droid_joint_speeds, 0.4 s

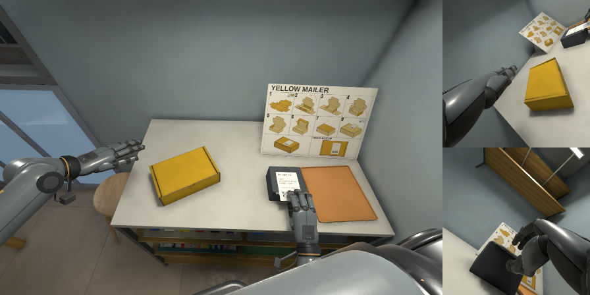R joints -12 64 -70 97 -87 -98 147, 325 -330 80, 86 -30 -42, 40 -13 91, 34, tips 17 21 124, 26 72 124, 6 72 125, -15 72 121. L joints 12 60 -25 117 76 -43 -20, 543 182 167, 15 -22 -97, -59 77 -26, 28, tips 59 -103 74, 33 -142 96, 6 -153 101, -21 -140 103. Torso joints 792. Base. Head -17 50. Camera 124 -22 693, 61 -19 -77, -29 -96 0

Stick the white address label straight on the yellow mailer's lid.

[0.01, 0.00, 0.01, -0.01, 0.01, 0.02, 0.00, 0.65, 0.000, 0.003, 0.000, 0.000, 0.000, 0.000, 0.000, 0.000, 0.000, 0.001, -0.003, 0.000, 0.00, 0.00, 0.00, 0.00, 0.00, 0.00, 0.00, 0.70, 0.000, 0.000, 0.000, 0.000, 0.000, 0.000, 0.000, 0.000, 0.000, 0.000, 0.000, 0.000, 0.000, 0.000, 0.000, 0.000, 0.00, 0.00]
